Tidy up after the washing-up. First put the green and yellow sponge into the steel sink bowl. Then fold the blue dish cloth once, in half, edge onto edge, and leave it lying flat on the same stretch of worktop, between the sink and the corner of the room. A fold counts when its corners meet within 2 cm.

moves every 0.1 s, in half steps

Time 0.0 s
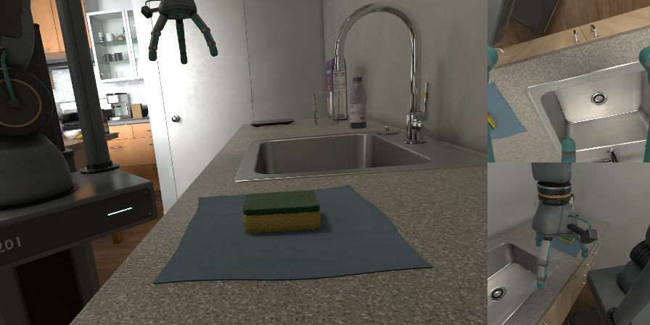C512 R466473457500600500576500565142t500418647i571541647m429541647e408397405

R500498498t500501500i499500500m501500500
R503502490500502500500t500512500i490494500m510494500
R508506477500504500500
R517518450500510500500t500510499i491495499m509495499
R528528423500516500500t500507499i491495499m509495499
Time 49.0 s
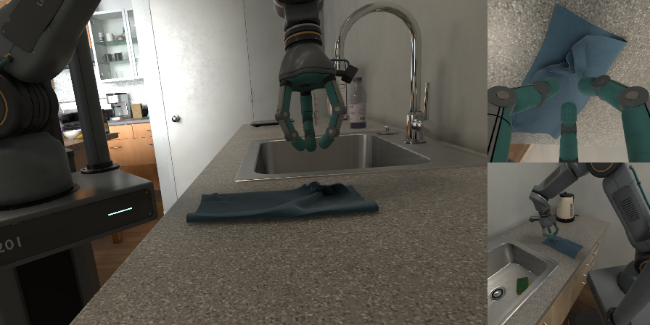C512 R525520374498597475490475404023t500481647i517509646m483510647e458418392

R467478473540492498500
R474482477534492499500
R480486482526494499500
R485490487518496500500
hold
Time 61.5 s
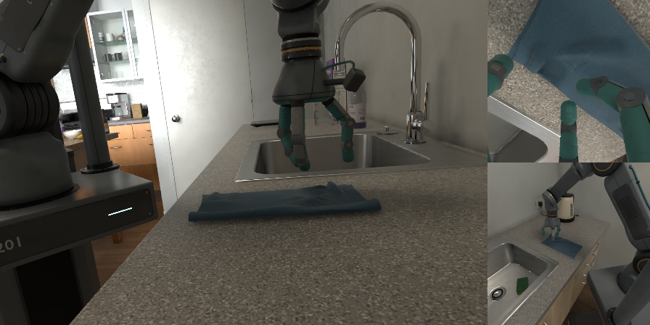C512 R523527374500600500401500487053t500434647i516509646m484509647e459419384

R479500490500478500500
R471500487500468500500
R462500484500460500500i506504500
R460500484500456500500
R458502484500454500500
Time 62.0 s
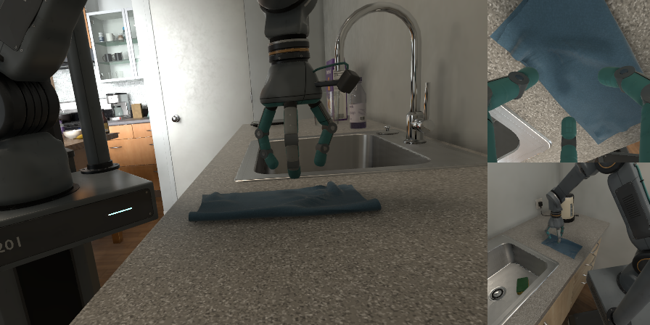C512 R518527372500600500405500468068t500458647i536520647m464521647e456417383

R458502484500454500500
R460500482500454500500
R460500482500454500500
R460500482500454500500
R458502484500454500500
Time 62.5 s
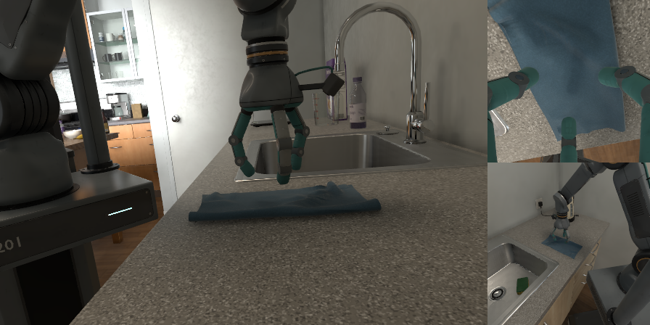C512 R509528368500600500423500436068t500458647i536521647m463521647e451413381

R458502482500456500500
R458502482500456500500
R460500482500454500500
R460502484500454500500
R460502482500454500500
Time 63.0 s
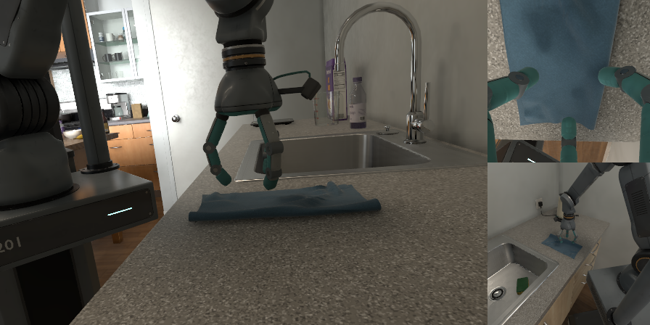C512 R501528364500600500449500414068t500458647i536521647m463521647e446411380

R460502484500454500500
R458502482500454500500
R460500484500454500500
R464502485500456500500
R473504489500460500500
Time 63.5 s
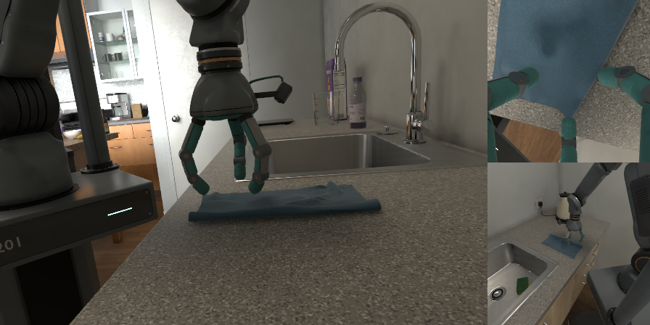C512 R494529361500600500477500403068t500458647i536521647m463521647e442408378

R477520492500470500500
R480536498
R486542503
R493538507
R497530508
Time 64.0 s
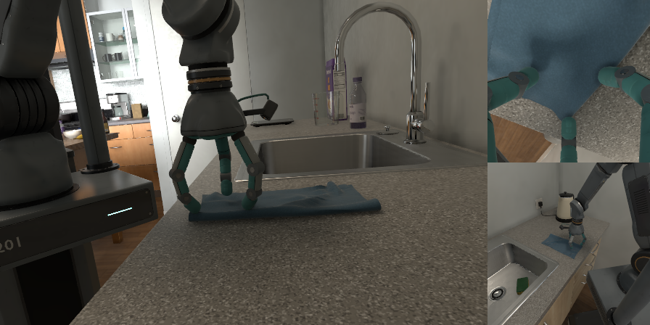C512 R489536361500600500493500400068t500458647i536521647m463521647e444410377

R499524508
R499514506
hold
Rm501499500
Rm501498500
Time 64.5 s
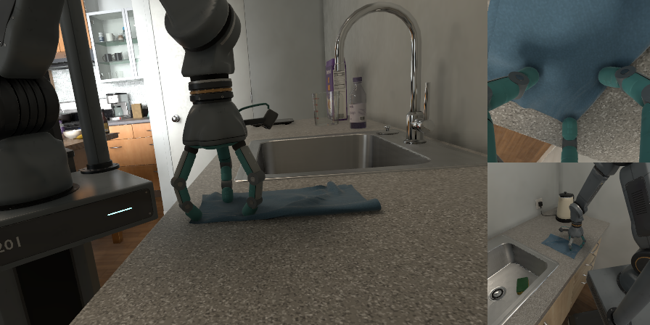C512 R489538362500600500493500400069t500458647i536521647m463523646e446411377

hold
Rm500497500
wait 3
Rt500495500i500499500m501498501
Rt500486500
hold
hold
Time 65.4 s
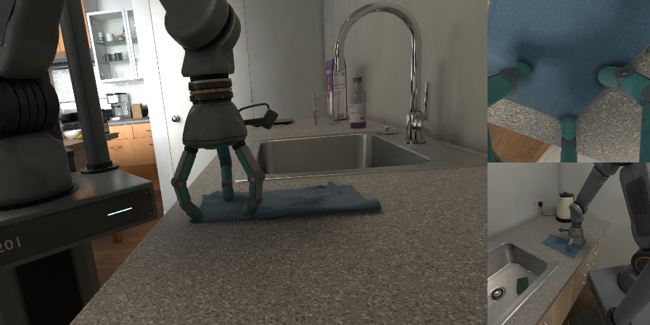C512 R489538362500600500493500400075t500447647i536521647m464521646e446411377

hold
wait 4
R500490500
R500472500
R498440498
R495408494
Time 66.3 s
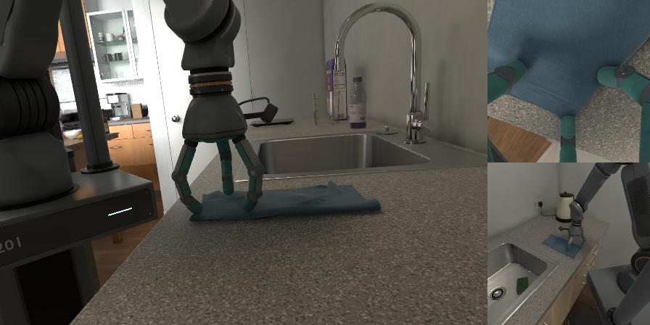C512 R490535362500600500493500400076t500444647i536520647m464519647e444410378

R492388485
R489382475
R490414477
R492452485
hold
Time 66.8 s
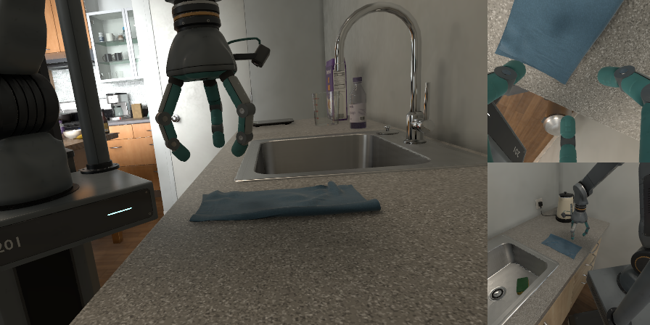C512 R488515359501600500493500400076t500444647i536520647m464519647e431403380

hold
hold
R497488494t500503500i510506500m490507500
R495474488
R490450479t500502500
